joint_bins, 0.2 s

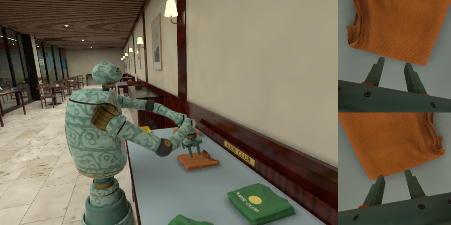R joints 61 9 -53 73 76 -115 -6, 579 -76 98, 20 0 -98, 98 0 20, 42. L joints 85 17 -96 73 96 -85 -4, 580 82 94, 20 0 -98, -98 -1 -20, 41. Torso joints 333. Base. Camera 125 -1171 659, 25 94 -23, 97 -26 -3

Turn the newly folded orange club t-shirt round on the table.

119 134 127 148 151 105 152 97 127 135 126 147 140 119 141 96 128 128 128 128
